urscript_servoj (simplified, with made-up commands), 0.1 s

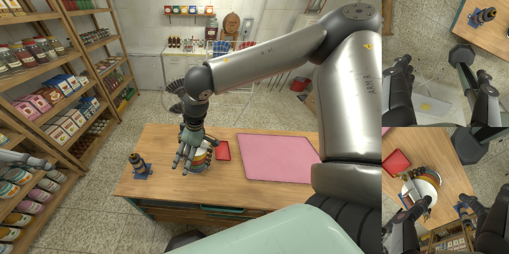R joints 123 30 -112 126 -70 20 51, 417 -117 314, 0 0 -100, -68 74 0, 55, tips 0 -37 145, 23 103 129, 0 36 147, -23 103 129. L joints -3 133 17 124 -71 42 -131, 392 371 446, 0 0 -100, 0 -100 0, 126, tips 0 76 145, 23 -74 147, 0 -74 147, -23 -74 147. Torso joints 887. Base. Head -16 45. Camera 132 -21 756, 68 -20 -71, -28 -96 0
right: servoj([2.1406, 0.5277, -1.9556, 2.1972, -1.2193, 0.3443, 0.8921])
right: rq_move(143)
right: set_thumb([0.000, -0.037, 0.145])
right: set_index([0.023, 0.103, 0.129])
right: set_middle([0.000, 0.036, 0.147])
right: set_ring([-0.023, 0.103, 0.129])
left: servoj([-0.0481, 2.3297, 0.2988, 2.1610, -1.2376, 0.7266, -2.2846])
left: rq_move(0)
left: set_thumb([0.000, 0.076, 0.145])
left: set_index([0.023, -0.074, 0.147])
left: set_middle([0.000, -0.074, 0.147])
left: set_ring([-0.023, -0.074, 0.147])
set_torso([0.887])
set_base([0.000, 0.000, 0.0000])
set_head([-0.2806, 0.7861])

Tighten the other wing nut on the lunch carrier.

halt
